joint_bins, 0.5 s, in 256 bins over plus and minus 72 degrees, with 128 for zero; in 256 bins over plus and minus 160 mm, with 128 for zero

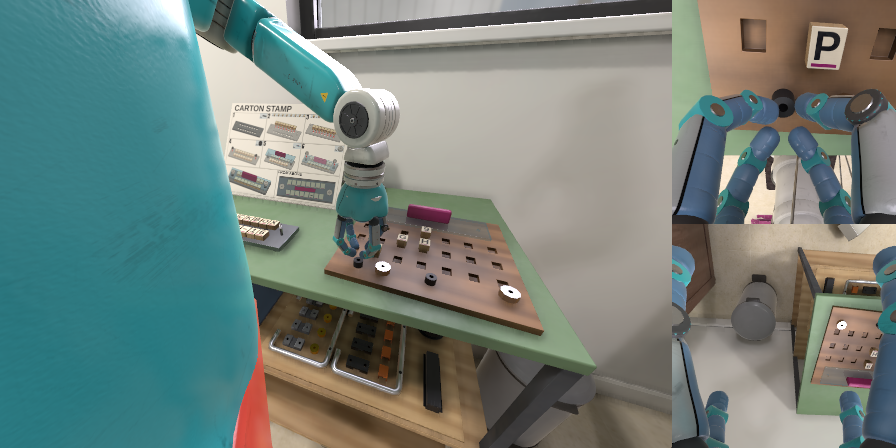R joints 99 38 -52 83 102 -115 -19, 450 -108 410, -1 0 -100, 0 100 0, 126, tips 0 -73 123, 72 0 123, 0 72 123, -72 0 123. L joints 64 81 -92 128 -109 62 62, 322 340 50, 0 0 -100, 100 -6 0, 19, tips 0 19 121, 14 0 121, 0 -14 121, -14 0 121. Torso joints 472. Base. Head 60 30. Camera 122 78 290, 43 75 -50, 87 -50 0

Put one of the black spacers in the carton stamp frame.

127 128 128 129 128 128 128 255 128 128 128 128 128 128 128 128 128 128 128 128 125 124 124 124 123 124 129 56 128 129 129 132 128 130 128 123 130 123 128 130 130 128 128 128 128 128
